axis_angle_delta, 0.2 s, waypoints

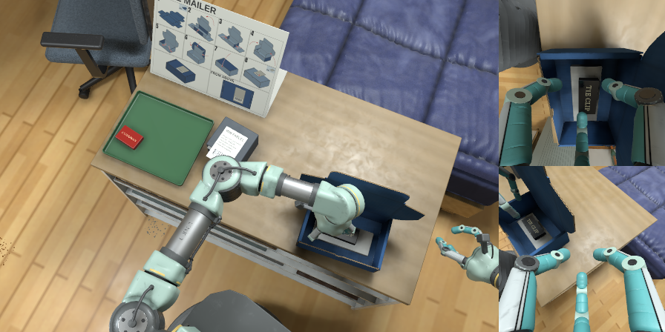R 653 -249 923, 28 67 -69, 67 -65 -36, 40, tips 0 -28 147, 24 14 147, -24 14 147. L 520 20 840, 1 0 -100, 67 74 0, 65, tips 0 41 146, 35 -20 146, -35 -20 146. Base. Camera 186 29 2052, 27 21 -94, 61 -79 0

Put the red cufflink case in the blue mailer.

right position: 0.0 0.0 0.0; gripper: 4.0; thumb: 0.0 0.0 0.0; index: 0.0 0.0 0.0; middle: 0.0 0.0 0.0
left position: -2.3 6.2 1.5; rotation: 0.29 0.52 -0.80 1.2; gripper: 6.8; thumb: 0.0 0.0 0.0; index: 0.1 -0.1 0.0; middle: -0.1 -0.1 0.0
base: 0.0 0.0 0.0
